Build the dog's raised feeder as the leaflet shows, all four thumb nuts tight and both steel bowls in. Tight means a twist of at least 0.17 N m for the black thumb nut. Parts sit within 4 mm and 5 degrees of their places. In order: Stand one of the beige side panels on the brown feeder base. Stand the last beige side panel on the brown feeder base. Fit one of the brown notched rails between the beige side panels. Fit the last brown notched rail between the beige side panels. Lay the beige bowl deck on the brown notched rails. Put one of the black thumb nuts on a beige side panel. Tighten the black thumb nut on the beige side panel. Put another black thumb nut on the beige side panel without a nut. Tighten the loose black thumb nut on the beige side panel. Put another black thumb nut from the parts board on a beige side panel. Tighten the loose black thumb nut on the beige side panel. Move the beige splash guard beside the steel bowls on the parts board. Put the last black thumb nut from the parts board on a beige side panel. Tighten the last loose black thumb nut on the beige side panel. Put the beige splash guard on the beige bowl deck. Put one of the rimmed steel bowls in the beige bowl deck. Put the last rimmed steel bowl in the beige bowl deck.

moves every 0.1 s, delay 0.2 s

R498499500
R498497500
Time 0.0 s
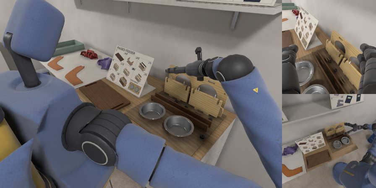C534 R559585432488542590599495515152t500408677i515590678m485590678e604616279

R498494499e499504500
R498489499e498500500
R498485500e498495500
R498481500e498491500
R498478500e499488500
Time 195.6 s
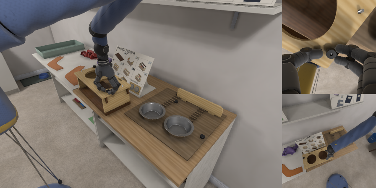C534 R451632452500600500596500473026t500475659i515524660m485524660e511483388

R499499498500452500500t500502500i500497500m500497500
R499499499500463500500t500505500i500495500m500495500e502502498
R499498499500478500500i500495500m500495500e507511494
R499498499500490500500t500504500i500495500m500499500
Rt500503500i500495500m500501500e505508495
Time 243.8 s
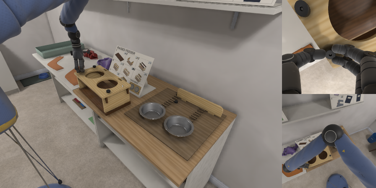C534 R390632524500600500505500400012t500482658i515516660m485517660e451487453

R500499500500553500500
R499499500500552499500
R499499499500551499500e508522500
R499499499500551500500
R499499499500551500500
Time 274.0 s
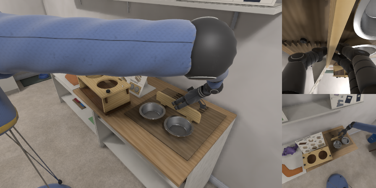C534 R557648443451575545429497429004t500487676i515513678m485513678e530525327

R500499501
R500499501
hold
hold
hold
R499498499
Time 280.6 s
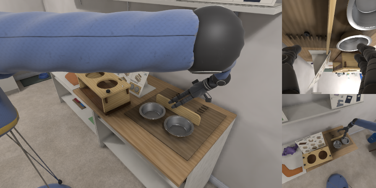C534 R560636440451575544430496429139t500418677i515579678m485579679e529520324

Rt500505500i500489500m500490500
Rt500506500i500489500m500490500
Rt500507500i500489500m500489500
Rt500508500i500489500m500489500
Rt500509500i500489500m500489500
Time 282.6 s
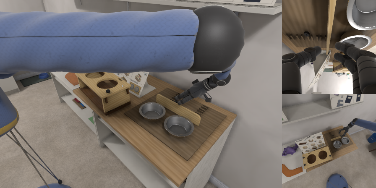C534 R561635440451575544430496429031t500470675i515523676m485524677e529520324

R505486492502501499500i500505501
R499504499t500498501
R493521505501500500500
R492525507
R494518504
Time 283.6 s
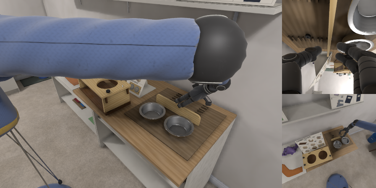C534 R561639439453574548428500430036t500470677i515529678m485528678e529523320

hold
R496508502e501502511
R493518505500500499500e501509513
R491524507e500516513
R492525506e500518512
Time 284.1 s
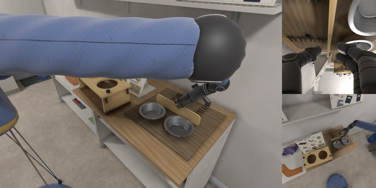C534 R561641440453574548428500430036t500470677i515529678m485528678e529523320

R493520506
R493516504
R495508503
hold
hold
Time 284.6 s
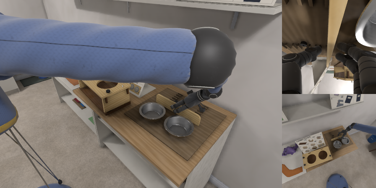C534 R557653443453574548428500430036t500470677i515529678m485528678e529529325

Rt500504500i500497501m500497501
Rt500505500i500496501m500496501
Rt500505500i500495500m500496500
Rt500505500i500494500m500494500
Rt500505500i500494500m500494500
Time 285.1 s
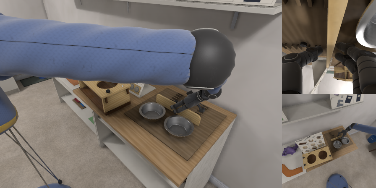C534 R557653443454574548428500430030t500474677i515526678m485526678e529530325

Rt500505500i500495500m500495500
Rt500505500i500494500m500494500
Rt500505500i500494500m500494500
Rt500505500i500494500m500494500
Rt500505500i500494500m500494500
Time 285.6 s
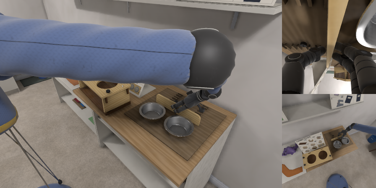C534 R557653443454574548428500430015t500481677i515518678m485518678e529530325

Rt500505500i500494500m500494500
Rt500504498i500496498m500496498
Rt500513494i500490495m500490495
Rt500522489i500483492m500484492
Rt500524487i500481491m500481491
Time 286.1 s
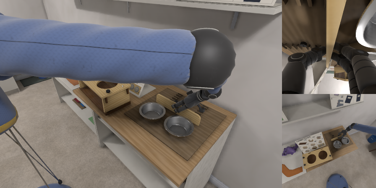C534 R557653443454574548428500430006t500484677i515513679m485513679e529530325

Rt500524488
hold
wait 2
R499493500
R498488500
R498482500
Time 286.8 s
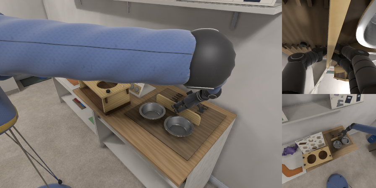C534 R557653443453574548428500430004t500486676i515513678m485513678e529530325

R498477499
R499471499
R499468499
R499473500
R499479500
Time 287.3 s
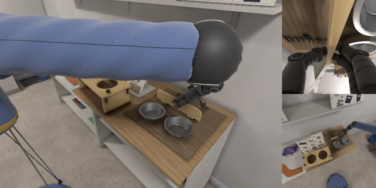C534 R557643443454575548428500430004t500486676i515513678m485513678e529525322

R498488500
hold
hold
hold
hold
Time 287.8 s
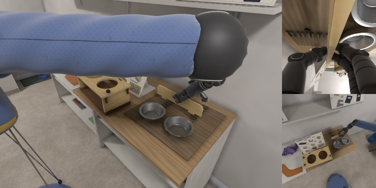C534 R557636443454574548428500430004t500486676i515513678m485513678e529522319

R499505500499499501500
R499513501498498502500
R499520501499498502500
R499521500
R498519499
R498513500
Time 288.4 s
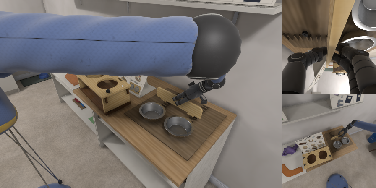C534 R557642444451574546430497429004t500486676i515513678m485513678e529524325

R498507499
hold
hold
hold
R500499500499500499500
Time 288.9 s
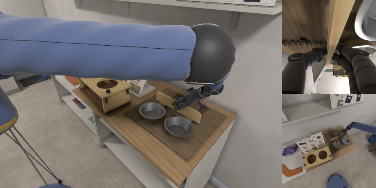C534 R557649443451574546430497429004t500486676i515513678m485513678e529528327

R500500500
R499501500
R499501499499501500500
R499501499
R498501499
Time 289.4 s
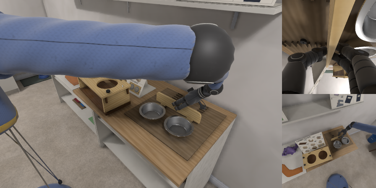C534 R557650443451575545430497429004t500486676i515513678m485513678e529528327

R498502500
R498502500e501501509
R499501500e500503508
Re500504506
hold
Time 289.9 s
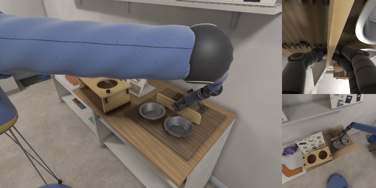C534 R557652443451575545429497429004t500486676i515513678m485513678e530528328

hold
R498499499501500500500
R497501500
R498502499
R498502500t500518492i500486494m500485494
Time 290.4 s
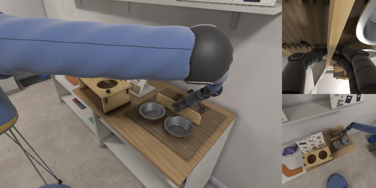C534 R557652443451574546429497429004t500486676i515513678m485513678e530529328

Rt500506497i500495498m500495498
Rt500499500i500501500m500501500
Rt500498500i500502500m500502500
Rt500497500i500503500m500503500
Rt500496500i500504500m500504500
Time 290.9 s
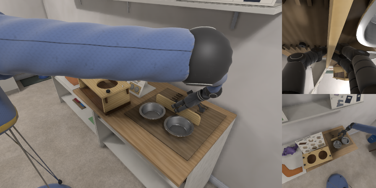C534 R557654443451574546429497429007t500484676i515514678m485514678e529530328

Rt500490500i500510500m500510500
Rt500492500m500508500
Ri500506500m500506500
hold
hold
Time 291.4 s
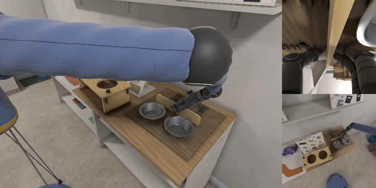C534 R557653443451574546429497429026t500475676i515523678m485523678e529530328

hold
R501488497
R504476494
R506467492
R506464492
R503468495500499500500
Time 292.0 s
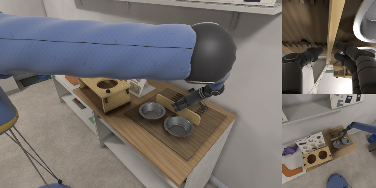C534 R559648442451574546429497429028t500474676i515524678m485524678e529527326

R500475498
R499486500
R498494500
hold
hold
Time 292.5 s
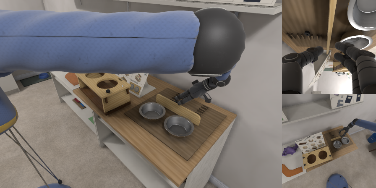C534 R560636440451574546430498429028t500474676i515524678m485524678e529521322

R499498499t500499500i500501500m500501500
Rt500490504i500510503m500510503
Rt500473507i500527505m500527505
Rt500449503i500549503m500549503
Rt500447497i500551498m500551498
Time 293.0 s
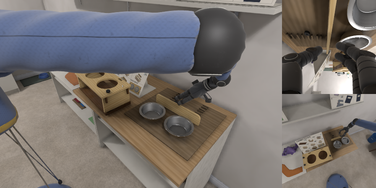C534 R560636440451574546430498429038t500469679i515529680m485530680e529521322

Rt500461494
Ri500522495m500522495
Rt500492497
hold
Rt500497499
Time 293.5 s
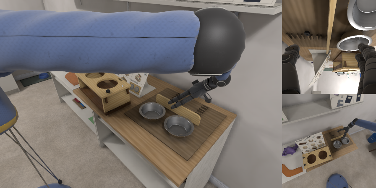C534 R560636440451574546430497429152t500410677i515587679m485587679e529521322

hold
Rt500499500
Rt500501501
hold
Rt500501500
Rt500501500
hold
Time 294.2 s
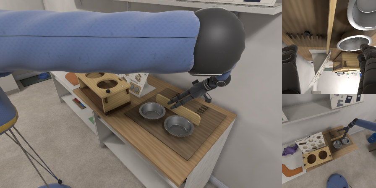C534 R560636440451574546430497429152t500407677i515590678m485590678e529521322

hold
Rt500504500i500496500m500496500
Rt500512500i500488500m500488500
hold
Rt500510499i500490499m500490499
Rt500507499i500490499m500490499
Rt500507500i500489500m500489500
Rt500506500i500488500m500488500
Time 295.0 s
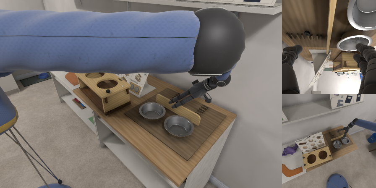C534 R560636440451574546430497429135t500420677i515577678m485578679e529521322

Rt500507500i500488500m500488500
Rt500507500i500488500m500488500
Rt500508500i500488500m500488500
Rt500508500i500488500m500488500
Rt500509500i500488500m500488500
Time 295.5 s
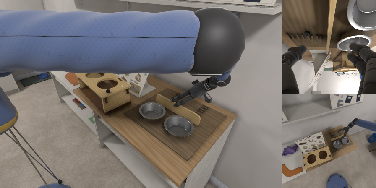C534 R560636440451574546430497429106t500431677i515560678m485560678e529521322

Rt500509500i500488500m500488500
Rt500510500i500488500m500488500
Rt500509500i500488500m500488500
Rt500511500i500488500m500488500
Rt500512500i500494500m500494500
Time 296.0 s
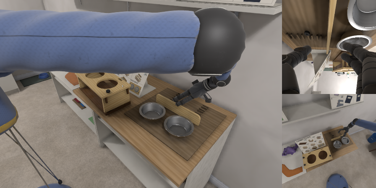C534 R560636440451574546430497429075t500444677i515542678m485542678e529521322

Rt500512500i500495500m500495500
Rt500512500i500496500m500496500
Rt500512500
Rt500506499i500494499m500494499
Rt500503500i500499500m500499500
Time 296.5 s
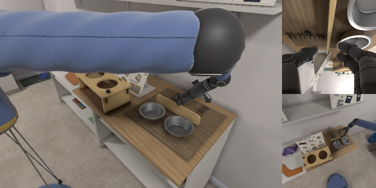C534 R560636440451574546430497429047t500461677i515531678m485531678e529521322

R499497499t500505499i500496499m500496499
R502489496t500502500i500502500m500502500
R505482492501501499500
R507480491502502499500
R505487491501502499500
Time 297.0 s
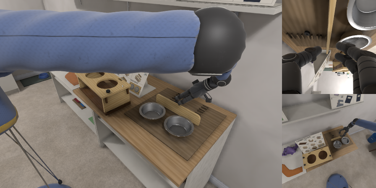C534 R561634440451574546430497429033t500471676i515526677m485526678e529520322

R499504499e501503505
R493521506e502510513
R491525508e503514514
R494517505e501513509
R496507502e502507506
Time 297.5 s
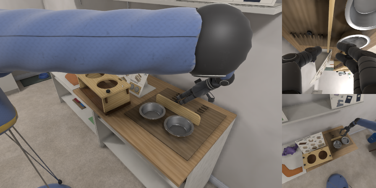C534 R562634438453574548428499430036t500470676i515529678m485529678e529520319

Re500506505
hold
hold
hold
hold
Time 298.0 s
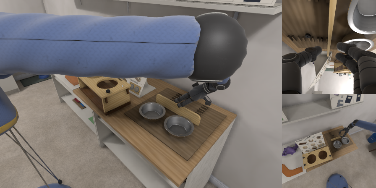C534 R561638439453574548428500430036t500470676i515529678m485529678e529522320

R496508502501500500500
R493518504501500499500
R491525506
R492524507
R493520506
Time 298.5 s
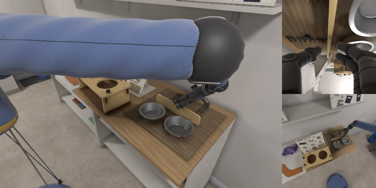C534 R560643440453574548428500430036t500470676i515529678m485529678e529525321

R494516504
R495508502
hold
hold
Rt500504500i500497500m500497500
